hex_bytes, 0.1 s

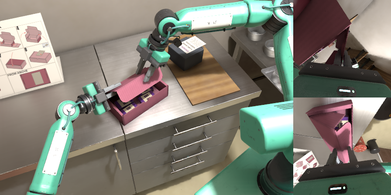R -40 630 640, -41 89 -20, 63 12 -76, 35. L -133 670 618, 74 15 65, -36 -73 58, 8. Base. Camera 786, -3 76 64, 100 4 0

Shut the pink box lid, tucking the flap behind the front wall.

8047F9813800800800B17800800800800800800FFF800800800
